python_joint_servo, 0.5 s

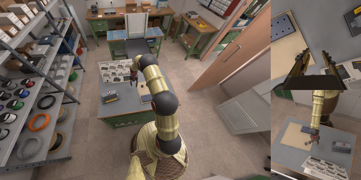R joints -4 40 30 71 1 39 -157, 689 51 108, -2 1 -100, 34 94 0, 48. Torso joints 411. Base. Camera 49 178 1028, 52 -12 -85, -22 -98 0
arm.servo_j([-0.070, 0.704, 0.523, 1.246, 0.019, 0.677, -2.739])
arm.gripper.move(0.048)
torso.move(0.411)
base.move(0.000, 0.000, 0.000)

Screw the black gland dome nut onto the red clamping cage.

arm.servo_j([0.081, 0.796, 0.510, 1.170, -0.005, 0.666, -2.741])
